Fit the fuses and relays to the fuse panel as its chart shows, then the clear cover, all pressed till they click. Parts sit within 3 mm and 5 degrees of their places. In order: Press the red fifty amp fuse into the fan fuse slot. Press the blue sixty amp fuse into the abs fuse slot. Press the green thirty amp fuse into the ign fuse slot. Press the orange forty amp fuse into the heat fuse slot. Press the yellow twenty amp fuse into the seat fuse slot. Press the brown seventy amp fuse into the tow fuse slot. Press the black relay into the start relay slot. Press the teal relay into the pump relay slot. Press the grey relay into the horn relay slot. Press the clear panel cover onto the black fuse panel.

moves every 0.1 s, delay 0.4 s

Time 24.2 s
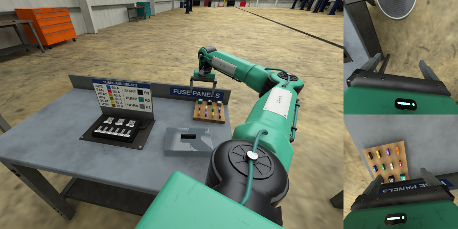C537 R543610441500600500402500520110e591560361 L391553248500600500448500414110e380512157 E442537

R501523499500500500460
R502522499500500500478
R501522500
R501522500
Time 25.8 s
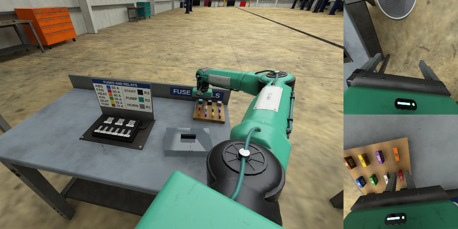C537 R543637442501600500402501519025e588560363 L391553248500600500448500414110e380512157 E442537

hold
R500484499
R499469497
R492457488e510501494
R483455479e510503493
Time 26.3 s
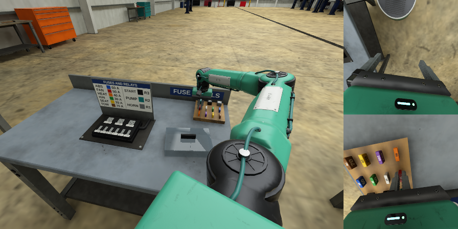C537 R544637442501600499402501519008e588560363 L391553248500600500448500414110e380512157 E442537

R474463469
R466476461500500500500
R463488456
R461494454
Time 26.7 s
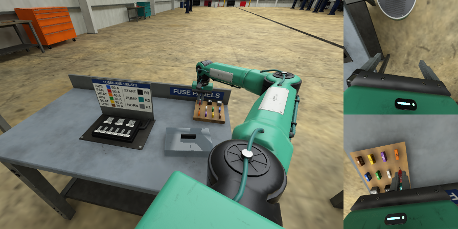C537 R542627440500600500402501519008e590560361 L391553248500600500448500414110e380512156 E442537

R461498453
R461500454e496502504
R460500454e493503507
R460500455e489502510
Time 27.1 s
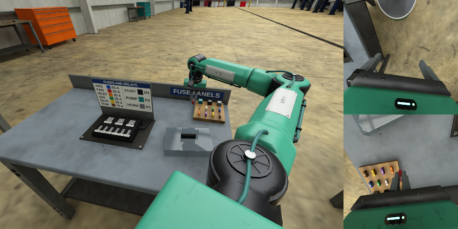C537 R530616426501600501402501519008e594560358 L391553248500600500448500414110e380512157 E442537

R458499457e484501513
R455499460
R451499467
R447499473
